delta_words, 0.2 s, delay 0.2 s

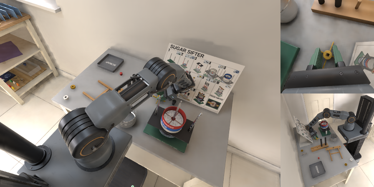R 155 711 548, -71 71 0, -1 -1 100, 32. Base. Camera 741, 4 78 62, 100 -5 0

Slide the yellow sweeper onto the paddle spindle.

R up 4 close 32 B500500500
